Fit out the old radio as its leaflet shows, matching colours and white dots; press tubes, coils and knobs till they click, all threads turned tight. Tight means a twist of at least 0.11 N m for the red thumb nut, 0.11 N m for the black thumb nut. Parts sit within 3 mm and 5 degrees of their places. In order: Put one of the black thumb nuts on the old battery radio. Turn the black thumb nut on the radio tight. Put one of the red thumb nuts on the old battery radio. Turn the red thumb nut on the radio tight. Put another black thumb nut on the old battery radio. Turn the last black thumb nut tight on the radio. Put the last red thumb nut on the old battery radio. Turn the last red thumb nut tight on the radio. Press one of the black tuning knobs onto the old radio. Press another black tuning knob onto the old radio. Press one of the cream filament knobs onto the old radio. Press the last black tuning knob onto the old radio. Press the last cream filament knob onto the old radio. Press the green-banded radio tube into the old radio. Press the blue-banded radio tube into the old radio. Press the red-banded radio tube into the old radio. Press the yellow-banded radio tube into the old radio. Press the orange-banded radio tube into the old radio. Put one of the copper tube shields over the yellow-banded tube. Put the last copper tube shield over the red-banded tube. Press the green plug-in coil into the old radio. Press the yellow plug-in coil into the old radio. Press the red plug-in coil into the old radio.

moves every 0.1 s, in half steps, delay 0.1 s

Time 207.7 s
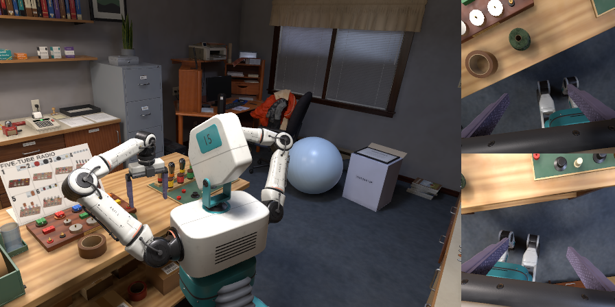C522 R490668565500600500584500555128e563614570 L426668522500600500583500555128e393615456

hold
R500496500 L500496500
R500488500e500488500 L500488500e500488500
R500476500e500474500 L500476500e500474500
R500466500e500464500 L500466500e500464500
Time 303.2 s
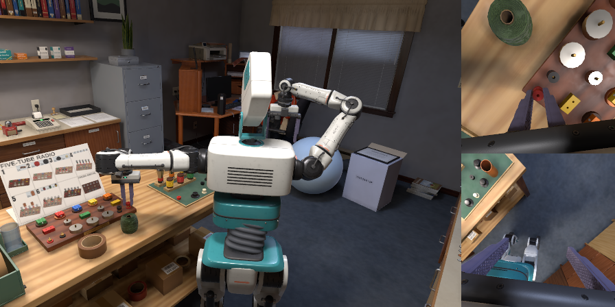C522 R568623604500600500600500494128e630570564 L383710583500600500400500497023e393621512

L500498500500608500500e500500500
L500498500500608500500
L500498500500608500500e500502500
L500498500500606500500
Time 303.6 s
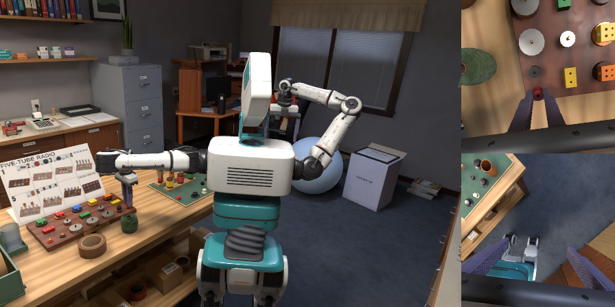C522 R568623604500600500600500494128e630570564 L383710583500600500430500571023e393621512

L500498500500606500500
L500498500500608500500e500502500
L500498500500608500500
L500498500500608500500
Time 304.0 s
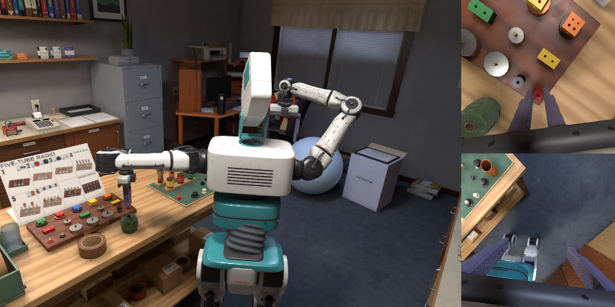C522 R568623604500600500600500494128e630570564 L383710583500600500504500600023e393621512

L500498500500608500500e500502500
L500498500500608500500
L500498500500608500500
L500498500500582500500e500502500
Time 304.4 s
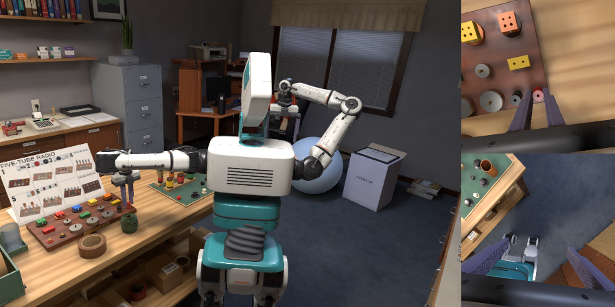C522 R568623604500600500600500494128e630571564 L383710583500600500576500565023e393621512

L500498500500538500500
L500498500500510500500
hold
hold
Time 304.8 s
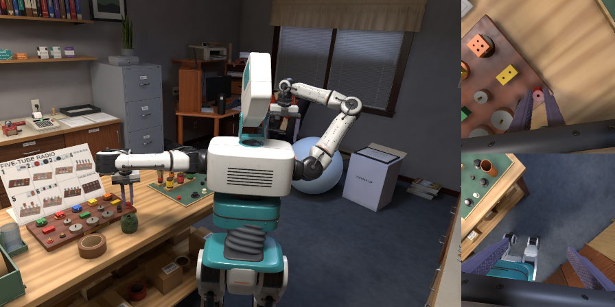C522 R568623604500600500600500494128e630571564 L383710583500600500595500532023e393621512

L500498500500500500510
hold
hold
hold
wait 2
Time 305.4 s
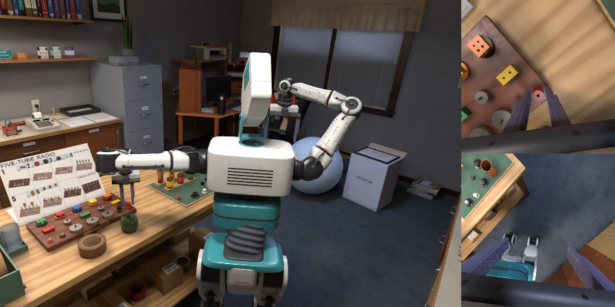C522 R568623604500600500600500494128e630571564 L383710583500600500595500532033e393621512

L500500500500476500500
L500500500500432500500
L500500500500402500500e500502500
L500500500500394500500
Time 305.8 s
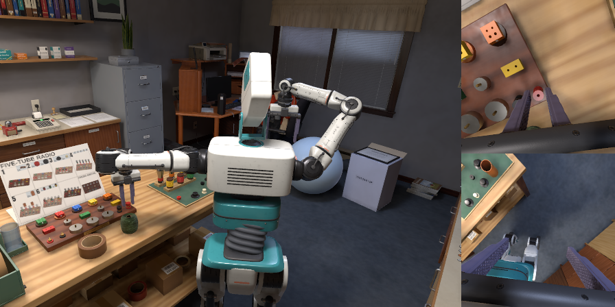C522 R568623604500600500600500494128e630571564 L383710583500600500579500562033e393620512

L500500500500392500500
L500500500500392500500e500504498
L502500500500392500500
L500500500500392500500
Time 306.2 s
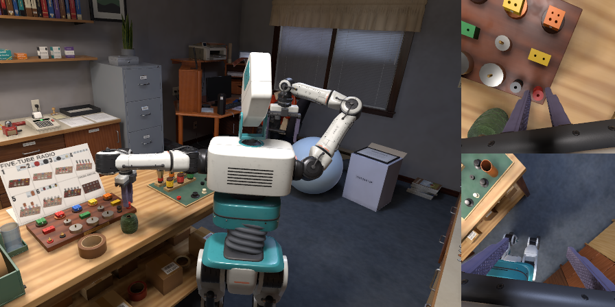C522 R568623604500600500600500494128e630570564 L383710584500600500509500600033e393621512

L500502500500392500500e500500500
L500500500500392500500
L500500500500394500500e500506498
L500500500500394500500
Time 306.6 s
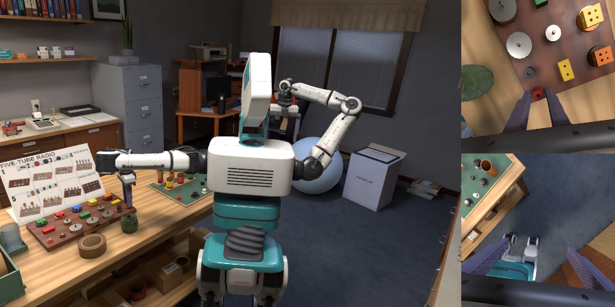C522 R568623604500600500600500494128e630571564 L383710583500600500433500574033e393621512

L500500500500392500500
L500500500500392500500e500502500
L500500500500392500500
L500500500500392500500
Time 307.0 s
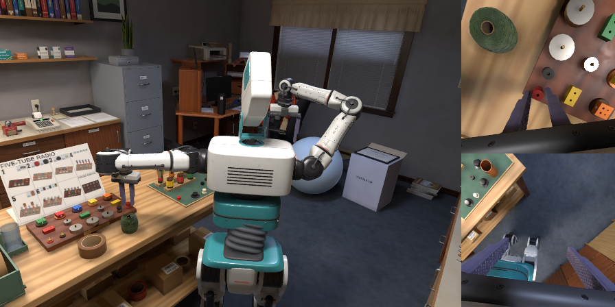C522 R568623604500600500600500494128e630570564 L383710583500600500400500501033e393621512

L500500500500394502500e501500494
L500500500500394502500
L500500500500392500500e500502500
L500500500500392500500
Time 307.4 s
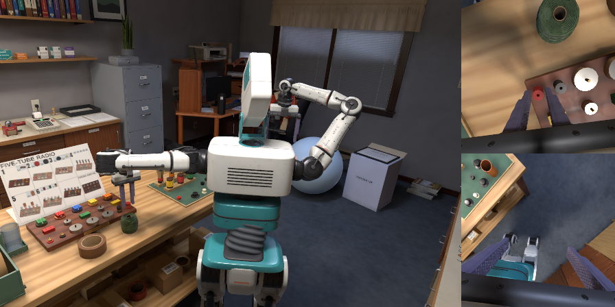C522 R568623604500600500600500494128e630571564 L383710583500600500431500428033e393621512

L500500500500392500500e500506498
L500500500500392500500
L500500500500392500500
L502500500500394500500e500502500
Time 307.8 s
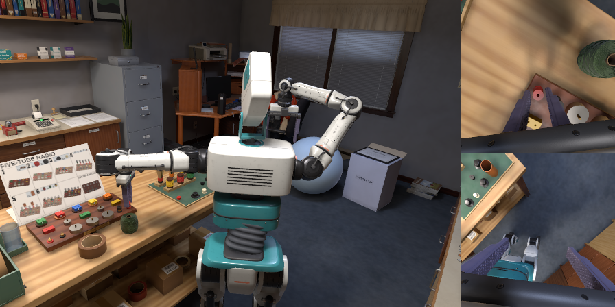C522 R568623604500600500600500494128e630570564 L383710583500600500507500400033e393622512

L502500500500394500500
L500500500500392500500
L500500500500392500500e500502500
L500500500500392500500
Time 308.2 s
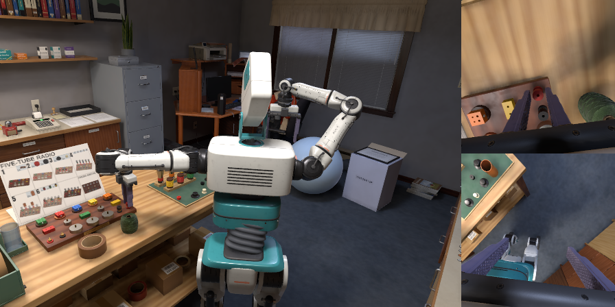C522 R568623604500600500600500494128e630570564 L383710583500600500578500437033e393621512

L500500500500418500500
L500500500500462500500
L500500500500490500500
hold
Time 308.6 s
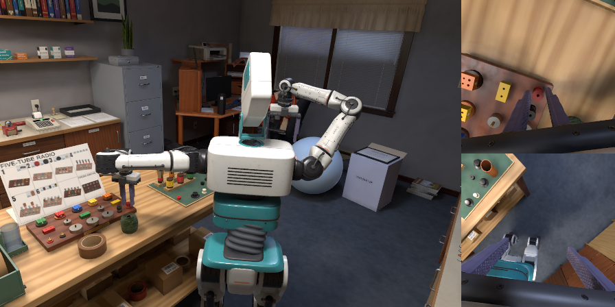C522 R568623604500600500600500494128e630571564 L383710583500600500598500480033e393621512

hold
hold
hold
L500502500
hold
hold
hold
L500500500500500500494
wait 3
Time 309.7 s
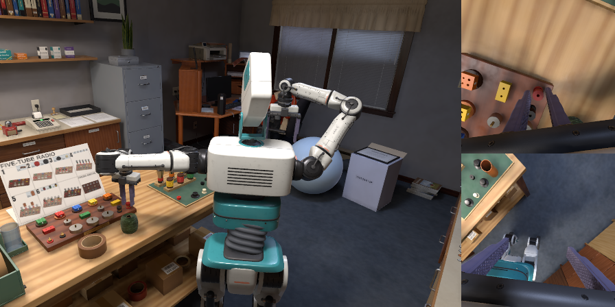C522 R568623604500600500600500494128e630571564 L383711583500600500598500480033e393621512

hold
L500500500500500500494
hold
L500500500500500500494
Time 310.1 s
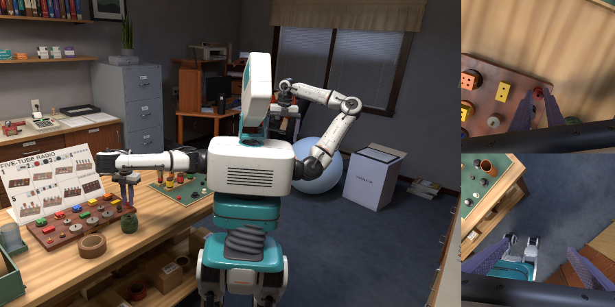C522 R568623604500600500600500494128e630571564 L383711583500600500598500480023e393621512

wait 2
L500500500500524500500e500504500
L500500500500566500500
L500500500500594500500e500502500
L500500500500602500500
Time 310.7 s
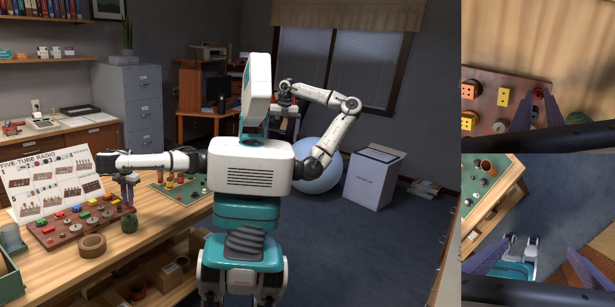C522 R568623604500600500600500494128e630571564 L383711583500600500591500458023e393622512

L500500500500604500500e500502500
L500500500500604500500
L500500500500604500500
L500500500500604500500e500504498
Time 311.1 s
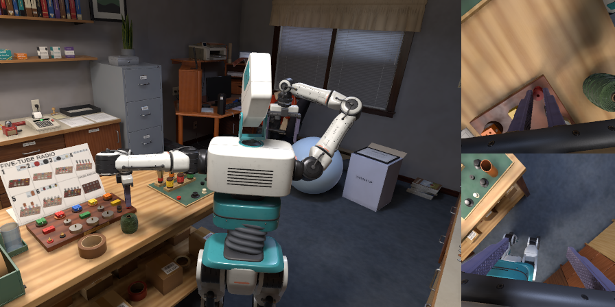C522 R568623604500600500600500494128e630571564 L383711583500600500534500406023e393622512

L500500500500604500500
L500500500500604500500
L500500500500604500500
L500500500500604500500e500502500
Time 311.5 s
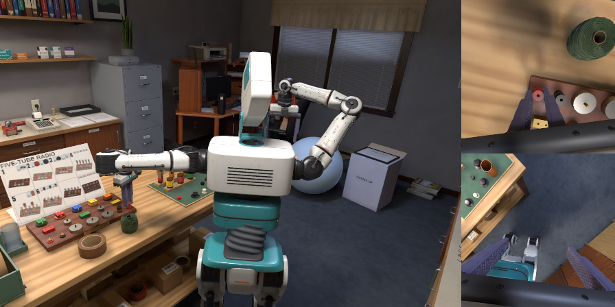C522 R568623604500600500600500494128e630570564 L383711583500600500457500410023e393621512

L500498500500604500500
L500498500500604500500
L500498500500604500500e500502500
L500498500500604500500
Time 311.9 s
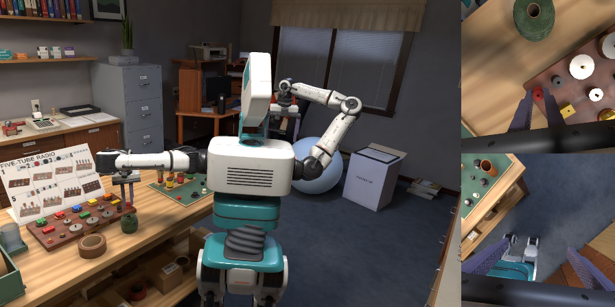C522 R568623604500600500600500494128e630571564 L383711583500600500405500468023e393621512

L500498500500604500500
L500498500500604500500e500502498
L500498500500606500500
L500498500500606500500
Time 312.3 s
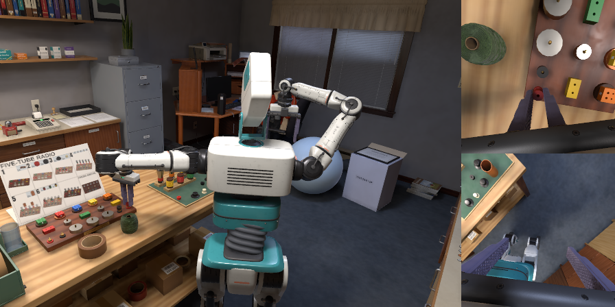C522 R568623604500600500600500494128e630570564 L383711583500600500410500545023e393621512

L500500500500604500500e500500500
L500500500500604500500
L500500500500582500500
L500500500500540500500
